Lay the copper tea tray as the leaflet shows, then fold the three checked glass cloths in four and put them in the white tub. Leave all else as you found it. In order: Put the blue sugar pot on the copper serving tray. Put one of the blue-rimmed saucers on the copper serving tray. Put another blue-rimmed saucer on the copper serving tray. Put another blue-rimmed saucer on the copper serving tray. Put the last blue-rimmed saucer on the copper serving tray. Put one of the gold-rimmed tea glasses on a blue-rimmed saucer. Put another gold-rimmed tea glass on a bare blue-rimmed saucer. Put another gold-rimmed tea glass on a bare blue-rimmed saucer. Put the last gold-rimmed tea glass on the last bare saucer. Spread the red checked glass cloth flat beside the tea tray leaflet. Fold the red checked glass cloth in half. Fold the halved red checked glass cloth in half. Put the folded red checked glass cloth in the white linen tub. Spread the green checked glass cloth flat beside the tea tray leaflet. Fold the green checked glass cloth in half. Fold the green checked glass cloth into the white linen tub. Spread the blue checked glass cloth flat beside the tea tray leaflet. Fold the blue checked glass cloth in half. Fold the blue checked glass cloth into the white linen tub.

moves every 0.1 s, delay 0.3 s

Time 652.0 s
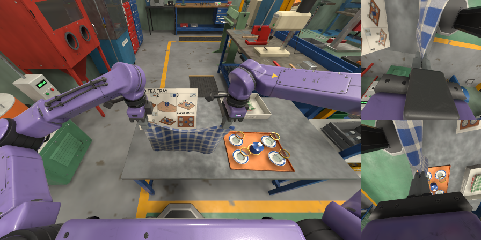C550 R546603325500600497499503600003e611538273 L463604325500600498501498400006e390571289 E500550

R500514447491500500500 L499515447491500500500e490506489
R500516449491500500500 L499517449491500500500
R500520453491500500500 L500521453491500500500
R500525458492500500500 L500525458492501500500
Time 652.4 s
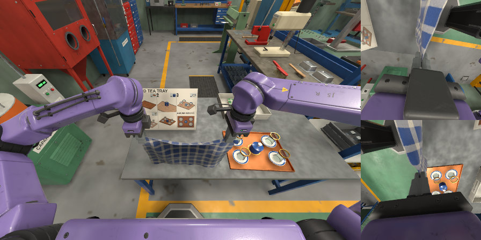C550 R546606308500600490499510600003e616540268 L463607308500600490501490400006e386570285 E500550

R500532466493500500500 L500532466492500500500
R500538473493500500500 L500538473493500500500
R500543480494500500500 L500544480494500500500e497525495
R500547485494500500500 L500548485495500500500e499530496
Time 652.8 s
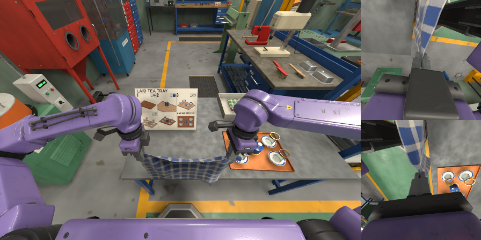C550 R546611294500598482499518598003e620544265 L463613293500598482501482402006e383573282 E500550

R500550490495500500500 L500550490495500500500e499530496
R500552492495500500500 L499551492495500500500e500531495
R500552495495500500500 L500551495495500500500e500530495
R500552497496500500500 L500551497495500500500e501529495
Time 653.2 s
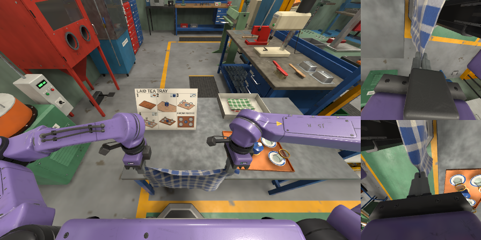C550 R546624286500597476499524597003e620548268 L463625286500597475501475403006e382580280 E500550

R500550500496500500500 L500551500496500500500e502528495
R500548505496500500500 L500548505496500500500e504525497
R500542512496500500500 L500543512496500500500e505522499
R500537520496500501500 L500537520496500500500
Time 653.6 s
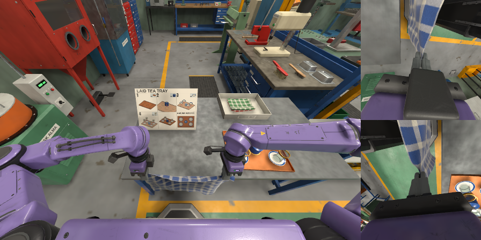C550 R546639285501595470499530595003e618552275 L463640284500595470501470405006e382589279 E500550

R500530530496500501500 L500530530497500500500
R500524538 L500524538497500500500
R500520544497500500500 L500520544497500500500e516511513
R500517548497500500500 L500517548497500500500
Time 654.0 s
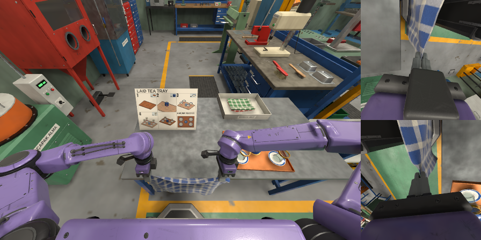C550 R546653287501594466499534594003e614557283 L463654286500594466501466406006e384596279 E500550

R500516549 L500516549497500500500
R500515550498500500500 L500515550
R500516550 L500516550e522508516
R500517550 L500516550e523509515
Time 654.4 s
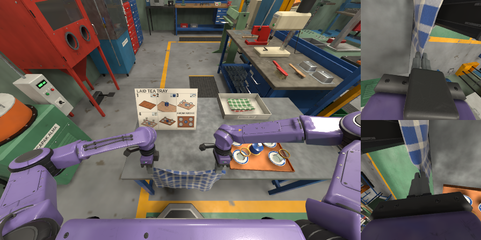C550 R546660299501593462499538593003e608561289 L463661298500593462501462407006e388599282 E500550

R500518550501500500500 L500517550e525511514
R499518550502500500500 L500518550502500500500
R500519550503500500500 L500519550503500500500
R500519550504500500500 L500519550505500500500
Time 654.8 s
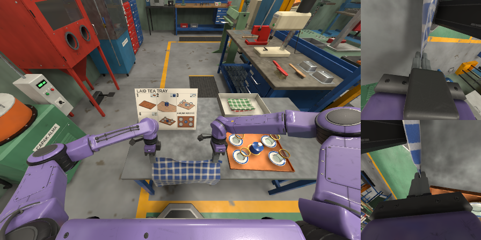C550 R546664314501592460499540592003e601565296 L463666313500592460501460408006e395601288 E500550

R500520550505500500500 L500519550506500500500e529509512
R500520550506500500500 L500519551506500500500e531508512
R500520550507500500500 L500518550507500500500e532509511
R500520549508500500500 L500518549508500500500
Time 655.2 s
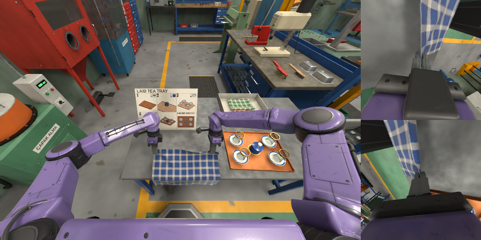C550 R546670329501592462499538592003e594570301 L463672328500592462501462408006e403604292 E500550

R500519545509500500500 L500515545509500500500
R500516540508500500500 L500513540508500500500
R501512531507500500500 L500509532507500500500
R501509523505500500500 L500507523505500500500
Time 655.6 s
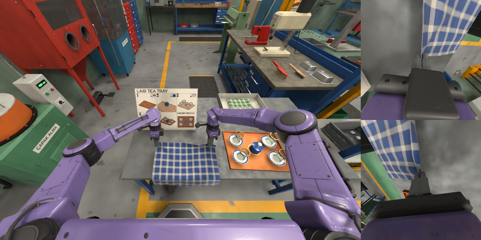C550 R546675342501594466499534594003e585577304 L463676341500594466501466406006e413606296 E500550

R501506514504500500500 L500504514504500500500
R500503507
hold
hold
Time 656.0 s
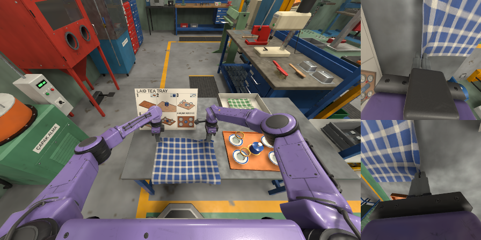C550 R546680354500597474499526597003e579583306 L462681354500596474501474404006e420606299 E500550

hold
hold
hold
hold
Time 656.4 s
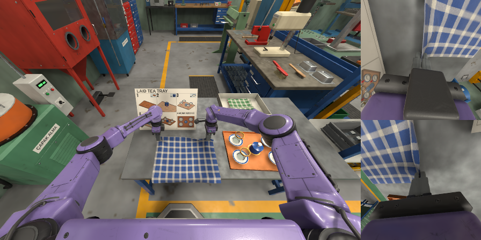C550 R546681356500597476499524597003e579583306 L462681355500597476501476403006e421606299 E500550

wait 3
R500500501 L500500501
R500501504502500500500 L500501504502500500500
R500503508505500500500 L500503508505500500500
R500506514508500500500 L500506515509500500500e500504498
R500508519511500500500 L500508520512500500500e500505498
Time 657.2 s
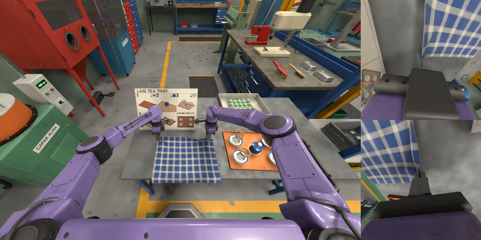C550 R546681356500597476499524597003e579583306 L462681356500597476501476403006e421606299 E500550

R500509522513500500500 L500509522513500500500
R500509523513500500506 L500509522513500500510
R500508519512500500500 L500508518511500500500
R500506514509500500512 L500506513509500500503
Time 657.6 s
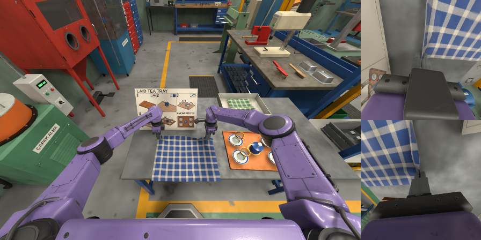C550 R546683360500599483499517599003e579584306 L462683360500599484501484401006e421607299 E500550

R500504509507500500500 L500504508507500500500
R500502506505500500507 L500502505505500500507
R500501504504500500500 L500501504504500500500
R500500505504500500500 L500500504504500500500
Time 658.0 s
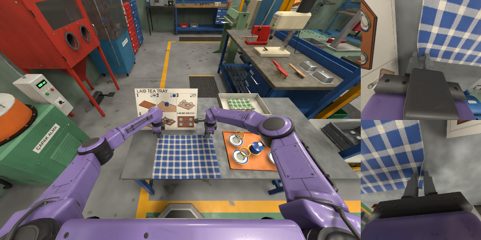C550 R546685366500600495499505600019e579585306 L462685365500600495501495400019e421608298 E500550

R500500510504500500500 L501499506505500500500
R500500515505500500500 L501499509506500500500
R500500520505500500500 L500499512507500500500
R500499523506500500500 L500498513508500500500
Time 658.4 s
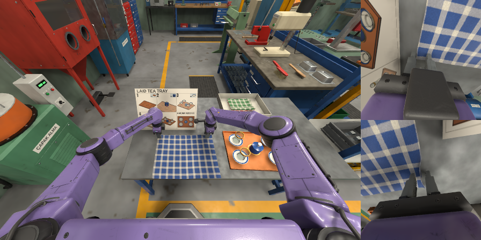C550 R546686367500600499499501600026e579585306 L462686366500600499501499400026e420608298 E500550

R500495524506500500500 L500495512508500500500
R500488522506500500504 L500488509508500500504e490499497
R501475516505502500500 L502475502506502500500e484495497
R501463509504504500505 L505464493504504500500e478491496
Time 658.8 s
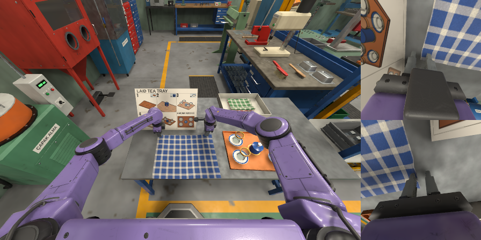C550 R546686373500600505499495600026e577587306 L462685370500600506501506400026e420608298 E500550

R503458500502510501500 L513458480502509500500e477488497
R506460493500516501500 L520459469500514501505e478487497
R508464489498521502500 L527463460498518502500e484489498
R509467487497524502505 L531466455496521503500e489489500
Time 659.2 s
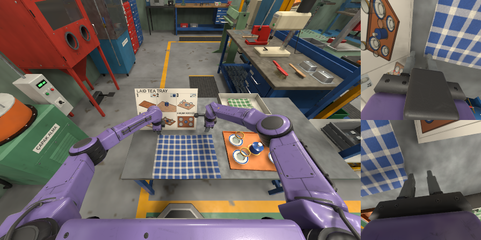C550 R546680378500600509501491600033e577584306 L463680371500599512499512401030e416606297 E500550

R509469487497525502500 L533467453496522503500e494490502
R509471486497525502500 L532468454496523503500e497489503
R508474488497522502500 L528472459496520502500e499490503
R506479489498518502500 L522478466496517502503
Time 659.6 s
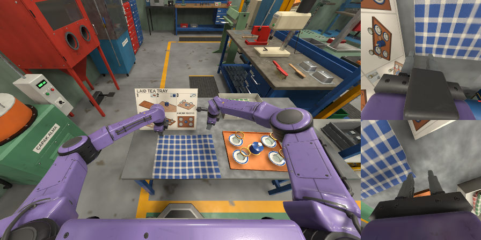C550 R548668375500600509522492597038e583575305 L471667359500599512481511402035e410603296 E500550

L515486477
R502493497499506500500
hold
hold
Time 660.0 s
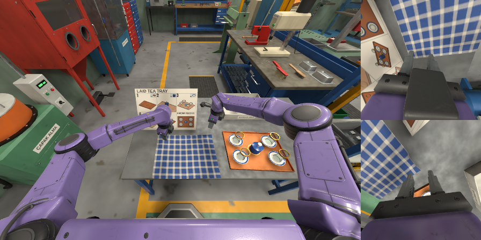C550 R550660372500600506543495590038e588569303 L479659348500600508462508408038e409600297 E500550

hold
hold
hold
hold
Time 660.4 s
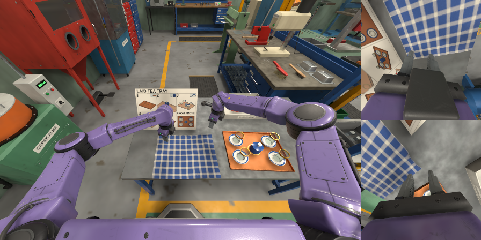C550 R551659371500600505546495589038e589568303 L481658345500600507459506409038e409599297 E500550

R500502500 L500502500
R500508500e499506500 L500508500e500509500
R500517500e499515500 L500517500e500518500
R500527499e499525500 L500527500e500527500
R500534500e500532500 L500534500e500532499
R500535500e500533500 L500535500e500532499
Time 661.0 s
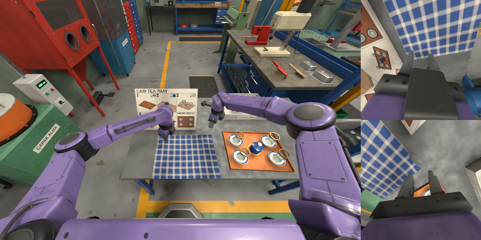C550 R550659371500600505546495589038e588568303 L481658345500600507459506409038e409599298 E500550

R500533500e500531500 L500533500e500531499
R500530500e500529500 L500530500e500529500
R500528499e500528500 L500528500e500529500
R500523500e501525499 L500523500e499527501
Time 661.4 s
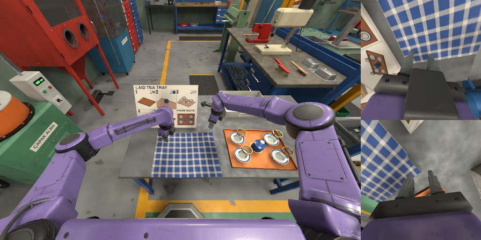C550 R550660371500600505546495589038e588568303 L481659345500600507459506409038e410600297 E500550

R500515500 L500515500
hold
hold
hold
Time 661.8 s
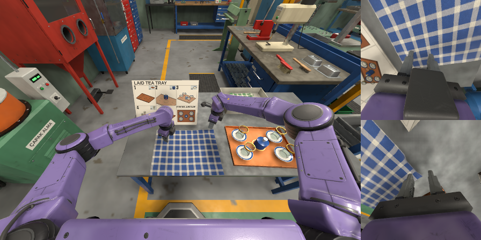C550 R550660371500600505546495589038e588568303 L481659346500600507459506409038e410600298 E500550

hold
hold
R500500500500502500500 L505500497500503500500
R500499499500505501503 L510499493500506500503
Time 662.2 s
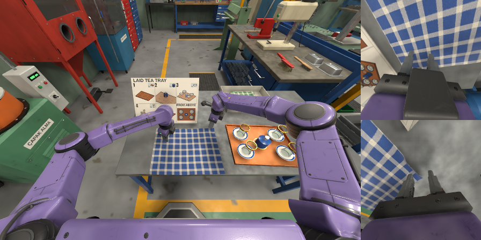C550 R550659371500600505546495589038e588567303 L481658346500600507459506409038e409599298 E500550

R500498497500510501500 L521497485500511500500
R501497496499514501500 L530495478500515501500e515502506
R501497495499517501500 L539494473499519501500e521502508
R502497495499520501500 L543494469499522501500e527503509
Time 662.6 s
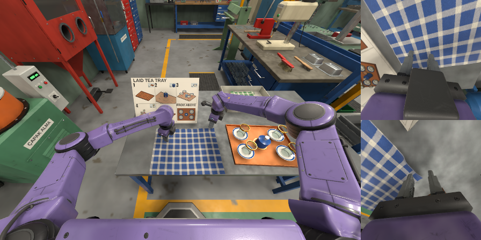C550 R551659371500600505548495588041e588567303 L482658345500600507457506410041e410599298 E500550

R501497495499521501500 L546494467499523501500e529502509
R501496495499522501503 L547494466499524501503e532501509
R501496495499522501500 L547493466499524501500e534501508
R501496495499522501500 L547493466499524501500e536501507
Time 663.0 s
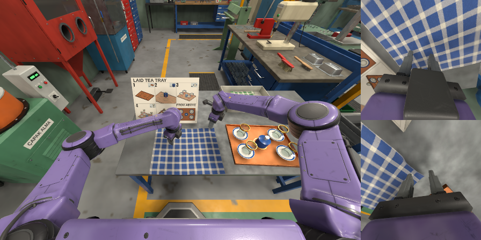C550 R551658370500600505559496581041e589566302 L490656339500600507444506417041e415599300 E500550

R502496495499521501500 L548493466499524501500e538500506
R502496494499521501500 L548494466499524501500e540500505
R502497494499522501500 L549495467499524501500e543501503
R501498494499522500503 L550498467499523501503e545504500
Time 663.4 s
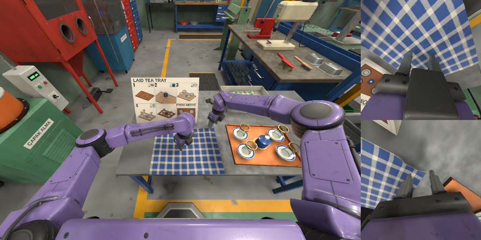C550 R551657368500600503577498564044e590565302 L506654328501600505424504435044e425599303 E500550

R500500494499522500500 L552502468498523501500e549505497
R500502494499522500500 L555507468498522500500e552508493
R500505494499522500500 L557510469498522500500e555509489
R501506494499522501500 L558512469498521500500e556509485
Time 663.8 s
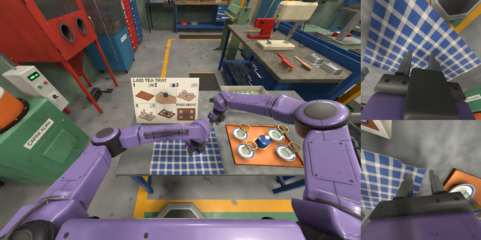C550 R552656367500600503589499545047e591564301 L520653319500600504410502456047e437600304 E500550

R501507494499521501500 L557513471499520500500e555508482
R501507494499519501500 L553513473499518500500e552506480
R500506495499516500500 L544511478499515499500e543506481
R500504496499512500500 L533508483499511499500
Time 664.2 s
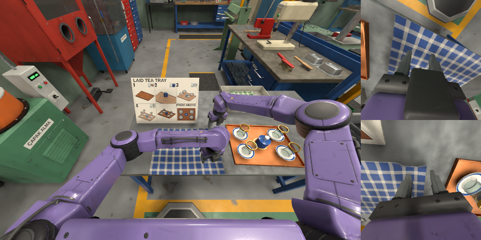C550 R552657365500600502597500523047e592564301 L537655310500600502403500478047e453602302 E500550

L520505490499507499500
hold
R500501500
hold
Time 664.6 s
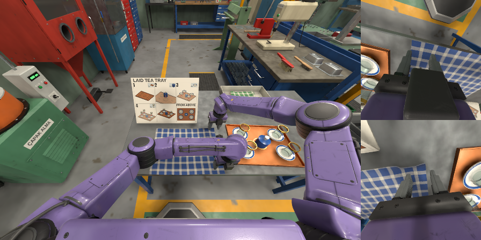C550 R552659364500600501600500507047e592565301 L550658303500600500400500493047e467604296 E500550

hold
hold
R499504500 L500504500
R499509500 L500509500
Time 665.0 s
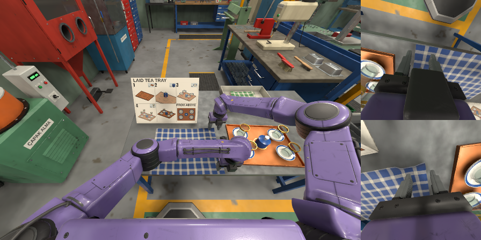C550 R552659363500600500600500502047e592565301 L554659301500600500400500498047e470604295 E500550

R499517500 L500517500
R499521500 L501522500
R499521500 L501521501
R500518500 L501518501
R500513500 L500513500e501499500
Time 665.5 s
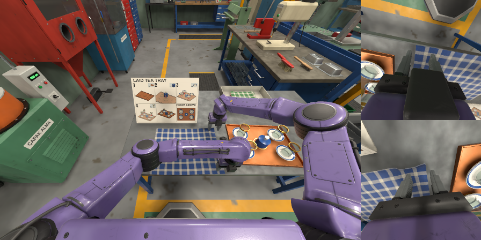C550 R552660363500600500600500502047e592566301 L554660301500600500400500498047e470605294 E500550

R500509499 L500509500e501496502
hold
hold
hold
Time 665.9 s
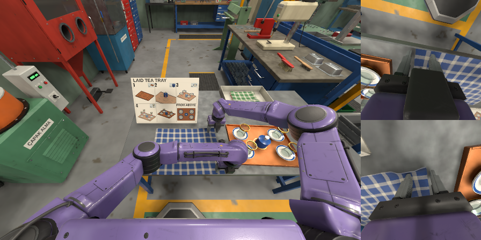C550 R552667363500600500600500502047e591569302 L554667301500600499400500498047e470606293 E500550

hold
R500502500500500500489 L499502500500500500488
hold
hold
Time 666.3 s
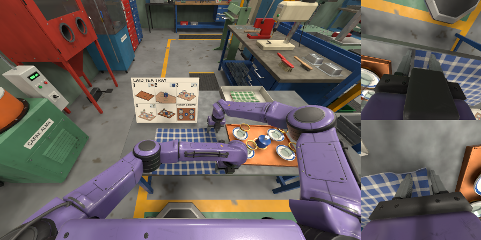C550 R552668363499600500600501502047e591570302 L554668302500600500400500498047e471605294 E500550

hold
hold
hold
hold
hold
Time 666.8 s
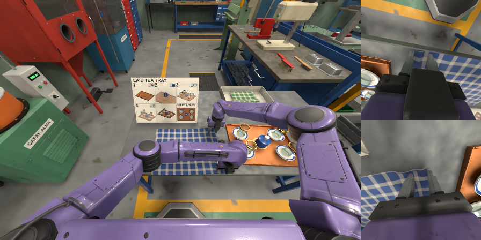C550 R552668363499600501600501502036e591570302 L554668302500600500400500498035e471604294 E500550

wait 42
R500502500500500499490 L500502500500500500490
R500502500500500499490
hold
R501502500499500500497 L500502501500500500497
hold
hold
hold
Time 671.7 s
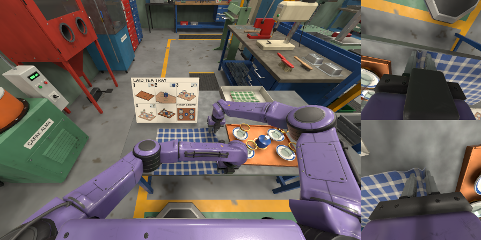C550 R552668363500600501600500502026e591570302 L554668302500600500400500498025e471604294 E500550

hold
R501502500500500499490 L500502500500500499490
hold
R501502500500500499497
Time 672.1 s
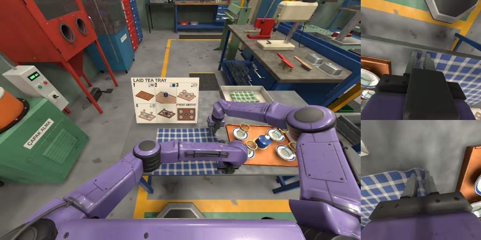C550 R552668363499600500600501502023e591570302 L554668302500600500400500498022e471604294 E500550

hold
R501502500500500500500
hold
hold
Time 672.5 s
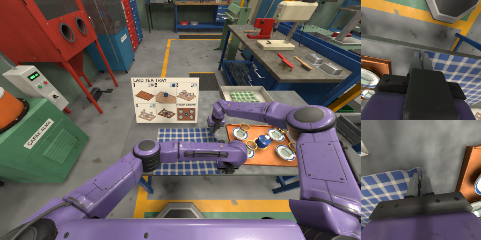C550 R552668363500600500600500502011e591570302 L554668302500600500400500498012e471605294 E500550

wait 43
R500502500500500500495 L500502500500500500494
R500502500500500500495 L500502500500500500494
hold
L500502500500500500495
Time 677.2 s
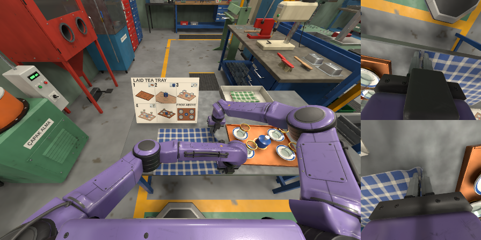C550 R552668363500600501600500502010e591570302 L554668302501600500400501498012e471605294 E500550

hold
R501502501
hold
hold
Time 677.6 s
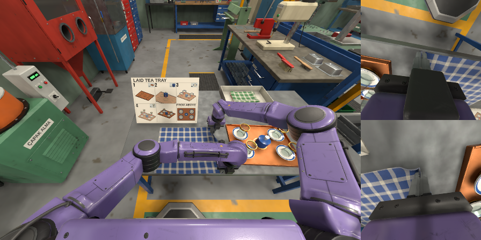C550 R552668363499600501600501502003e591570302 L554668302501600500400501498002e471604294 E500550

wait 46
R500498501 L499498500
R499493501 L498493500
R497484501 L496484501
R494475501 L494475500
R490466500 L491466500e490487510
R487460499 L487461499e487485512
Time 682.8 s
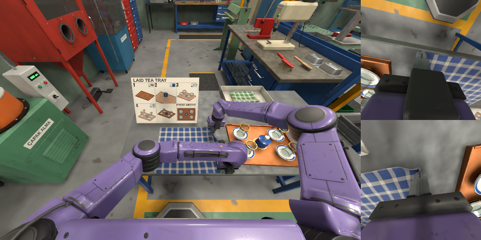C550 R552667363499600500600501502003e591570302 L554667302500600501400500498002e470604295 E500550

R482458500501500500500 L482458500e482483514
R478459500 L478459500e479481515
R474460500 L474460500e475479516
R471463500501500501500 L470463500e473480515
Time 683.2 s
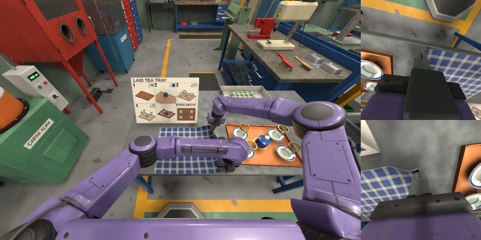C550 R549659363499600501600501502003e591565301 L552659302501600500400501498002e467601297 E500550

R468466500 L466466500e470482514
R465470500502500501500 L463470500
R461475500 L460475500
R458479500502500501500 L457479500e459486510
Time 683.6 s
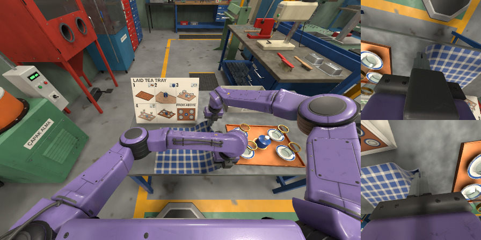C550 R543647363499600502600501502003e589559301 L545647301501600501400501498002e460595302 E500550

R456482500502500501500 L455482500e457488508
R455484500502500501500 L454484500e458492505
R455486500502500501500 L453487500
R455489500502500501500 L453490500
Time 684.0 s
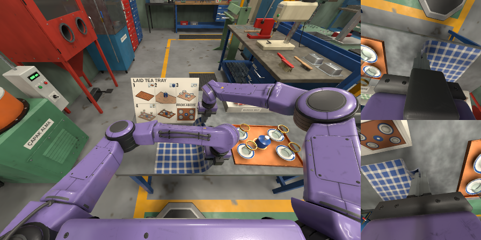C550 R532639363498600503600501502003e584555301 L533639301501600501400501498002e449590306 E500550

R455495500502500501500 L453495500
R454500500502500501500 L453501500e454500495
R455506500503500501500 L453506500e454508491
R454510500 L453511499
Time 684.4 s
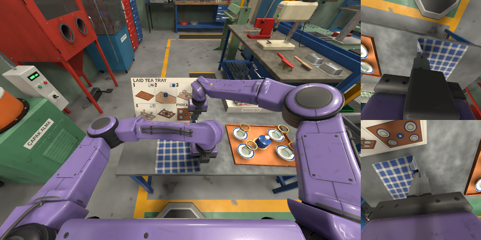C550 R518634363498600505600502502003e576554303 L520634301501600501400501498002e436588307 E500550

R455513500503500501500 L453514500
R455516500 L454516499
R457519500502500501500 L456519500e457513481
R459522500502500502500 L459522500e460516479
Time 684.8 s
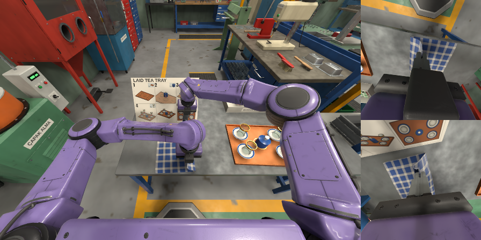C550 R507635363497600507600503502003e566555305 L508635301501600500400501498002e422589305 E500550

R463526500 L462526500e464520477
R467531500502500501500 L466531500e467520476
R470535500502500501500 L469535499e470521475
R472537500 L471537499e473521474
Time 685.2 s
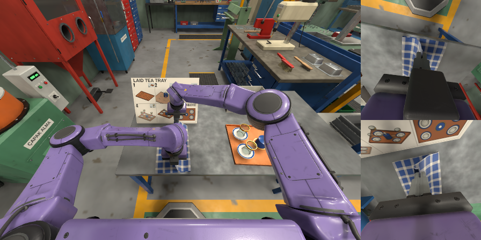C550 R492640363496600509600504502003e556561306 L493640301501600500400501498002e409593299 E500550

R475536500502500501500 L474536499e477520475
R478533500 L477533499e480517477
R483526500 L482526500
R488519500 L487519500
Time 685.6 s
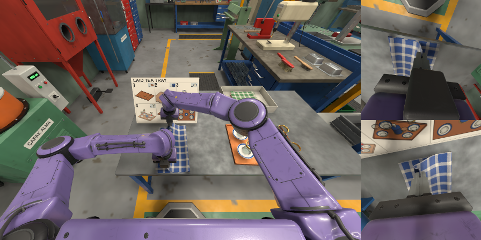C550 R482650363495599511600505502003e546569306 L483650301501600500400501498002e399599292 E500550

R493511500 L492511500
hold
R498502500501500500500
L500501500
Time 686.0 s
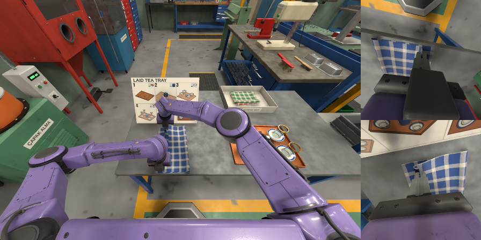C550 R477659363495599511600505502003e540576305 L477658301501600500400501498002e394603286 E500550

hold
R500500500
hold
hold
